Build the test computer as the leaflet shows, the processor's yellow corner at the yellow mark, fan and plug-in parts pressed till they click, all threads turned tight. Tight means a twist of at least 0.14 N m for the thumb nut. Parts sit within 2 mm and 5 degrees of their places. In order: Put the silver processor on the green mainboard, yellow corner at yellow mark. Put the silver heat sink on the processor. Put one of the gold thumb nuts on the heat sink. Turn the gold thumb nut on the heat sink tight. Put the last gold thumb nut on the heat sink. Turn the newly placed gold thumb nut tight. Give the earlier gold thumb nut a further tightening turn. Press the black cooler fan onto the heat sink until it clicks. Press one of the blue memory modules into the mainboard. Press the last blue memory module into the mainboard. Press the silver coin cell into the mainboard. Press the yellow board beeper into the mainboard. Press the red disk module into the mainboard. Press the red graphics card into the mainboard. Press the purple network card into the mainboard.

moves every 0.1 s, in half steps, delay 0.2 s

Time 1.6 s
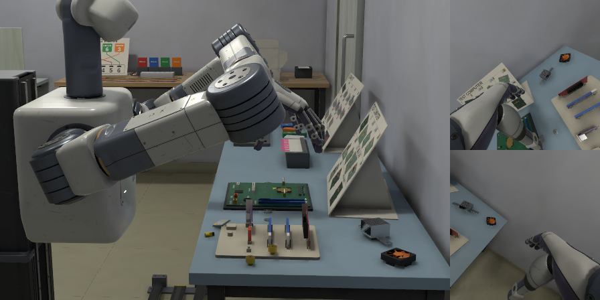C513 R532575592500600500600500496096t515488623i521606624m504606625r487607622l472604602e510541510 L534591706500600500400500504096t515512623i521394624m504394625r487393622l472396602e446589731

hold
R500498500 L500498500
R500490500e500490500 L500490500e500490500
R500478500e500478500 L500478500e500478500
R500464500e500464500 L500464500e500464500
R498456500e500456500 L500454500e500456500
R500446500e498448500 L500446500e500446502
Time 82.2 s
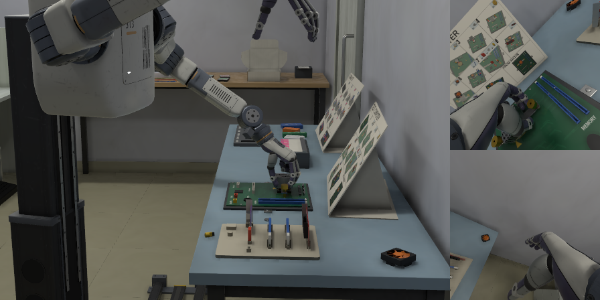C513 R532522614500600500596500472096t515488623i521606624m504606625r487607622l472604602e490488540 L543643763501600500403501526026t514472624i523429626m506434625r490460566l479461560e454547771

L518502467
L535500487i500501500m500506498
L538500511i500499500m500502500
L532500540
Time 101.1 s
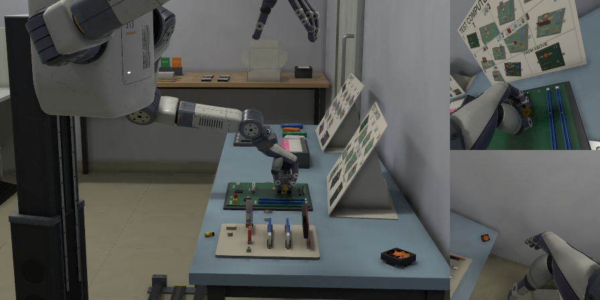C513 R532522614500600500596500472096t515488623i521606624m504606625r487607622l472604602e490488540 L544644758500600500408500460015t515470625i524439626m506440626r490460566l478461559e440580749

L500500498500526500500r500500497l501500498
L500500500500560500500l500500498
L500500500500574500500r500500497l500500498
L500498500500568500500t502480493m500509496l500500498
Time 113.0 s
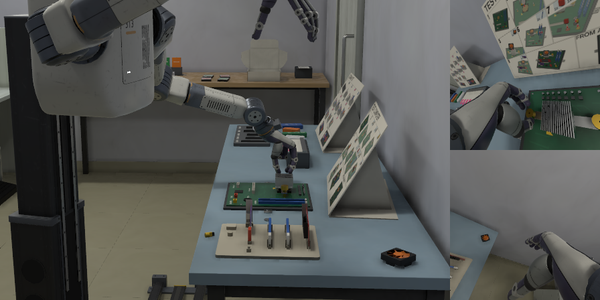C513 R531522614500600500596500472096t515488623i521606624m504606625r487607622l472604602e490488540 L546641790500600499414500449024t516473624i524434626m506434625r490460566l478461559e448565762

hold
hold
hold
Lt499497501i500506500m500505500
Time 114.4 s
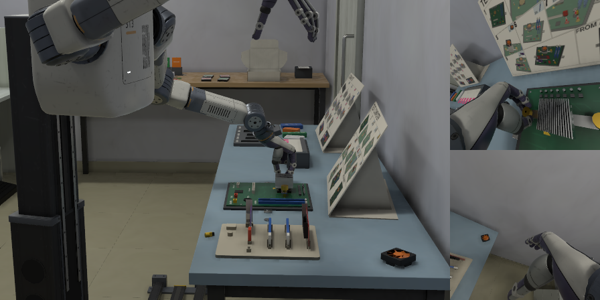C513 R532522614500600500596500472096t515488623i521606624m504606625r487607622l472604602e490488540 L546644790500600500414500449012t515467624i524440626m506440625r490460564l479461558e449568760

L500498500500556500500l500500498
L500498500500552500500t501471488r500500497l500500498
L500498498500554502500
L500498498500556500500t497471487m500512494r500499497l500499498
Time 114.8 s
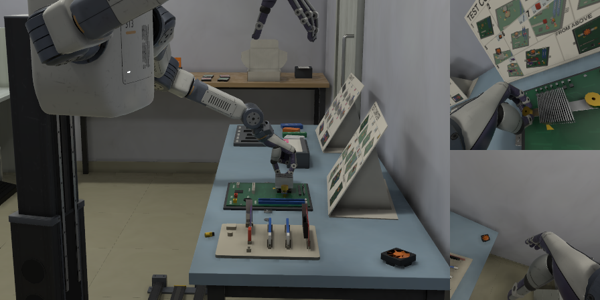C513 R531522614500600500596500472096t515488623i521606624m504606625r487607622l472604602e490488540 L546644790500600500403500474010t519466624i526441625m506441624r490460561l479460555e452557767

L499498496500548498500
L499498496500528498500
Lt496471487r500499498l500499498
hold
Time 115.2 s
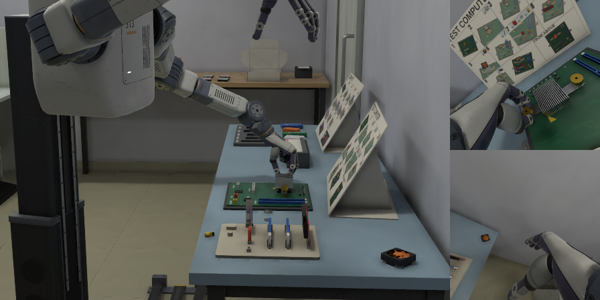C513 R532522614500600500596500472096t515488623i521606624m504606625r487607622l472604602e490488540 L546644790500600500400500508010t520466624i526441625m506442624r490459558l478459553e455560765

hold
L500498498500500500500t495471487m499512494r499498499
hold
hold
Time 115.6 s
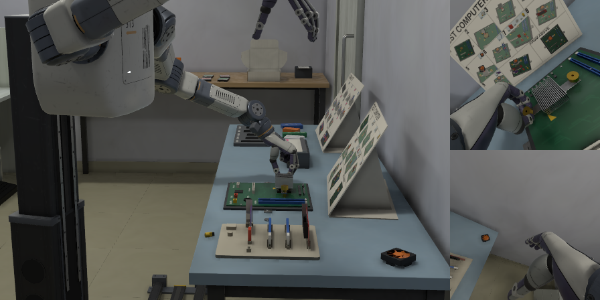C513 R532522614500600500596500472096t515488623i521606624m504606625r487607622l472604602e490488540 L546644790500600500401500512010t519466624i526441625m506442624r490458556l478458551e455561765

hold
Lt497482494i497510497m500507497
L500498498t499497499i499502499m500501499
L499498496500502500500t500502500i500498500m500498500
Lt500503500i500496500m500496500
Lt499506500i500493500m500494500r500501501l500501501
Lt497505500i499494500m501494500r500501502
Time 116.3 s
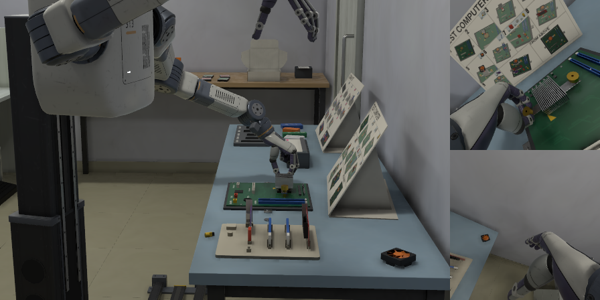C513 R532522614500600500596500472096t515488623i521606624m504606625r487607622l472604602e490488540 L546644790500600500401500512013t519468624i526440626m505440625r490457556l478458551e455561765

Lt497503500i499497500r500502506l501502505
Li498500500m501499500r500501504l501501504
Lr500502507l501502504
Lt499499500r500501505l500501505
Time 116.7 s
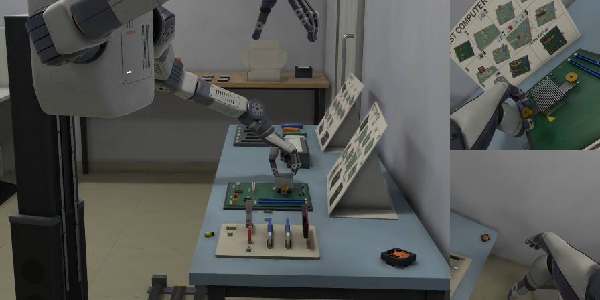C513 R531522614500600500596500472096t515488623i521606624m504606625r487607622l472604602e490488540 L546644789500600500401500513025t517473624i525433626m506433625r490458558l478460552e455561765

hold
Lr500500502
hold
hold
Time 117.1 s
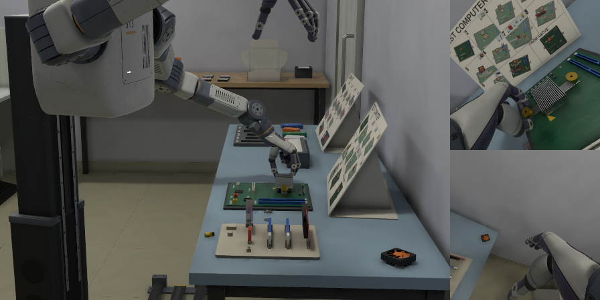C513 R531522614500600500596500472096t515488623i521606624m504606625r487607622l472604602e490488540 L546644790500600500401500513024t515473624i524434626m507434625r490460565l478462559e455561765

L500500502500482502500
L500500502500462502500
L500500500500452500500
L499500496500450498500e492470515
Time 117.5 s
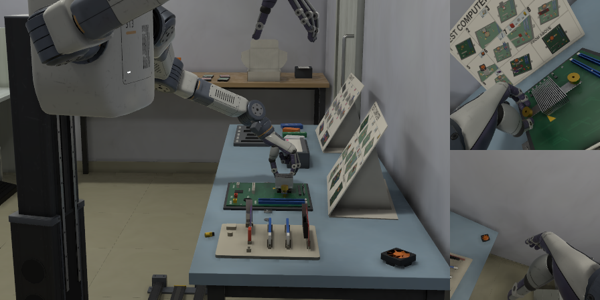C513 R532522614500600500596500472096t515488623i521606624m504606625r487607622l472604602e490488540 L546644790500600500400500505024t515473624i524434626m507434625r490460566l478461560e455560765

L501500496500450498500e486498500
L502500498500450500500
L502498502500452500500
L500500502500468500500
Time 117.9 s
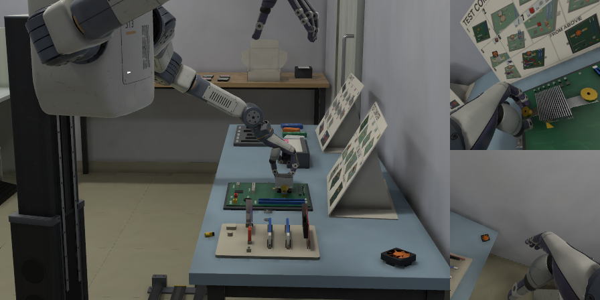C513 R531522614500600500596500472096t515488623i521606624m504606625r487607622l472604602e490488540 L546644790500600500404500473024t515473624i524434626m507434625r490460566l478461560e453555768

L500500502
hold
Lt500495500i500506500m500504501
hold
